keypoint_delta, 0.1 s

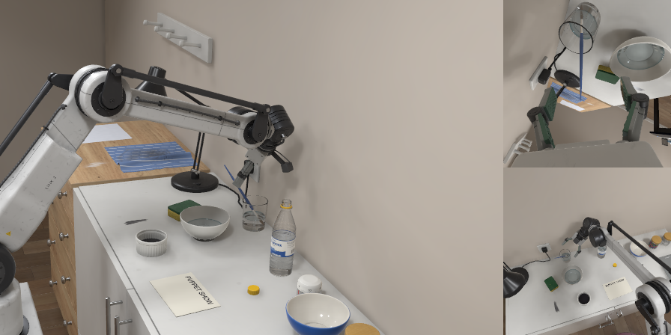R 32 721 1851, -28 79 54, -48 38 -79, 100. Camera 925, 2 36 93, 100 -6 0

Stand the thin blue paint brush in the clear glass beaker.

R492475481481489507517511490
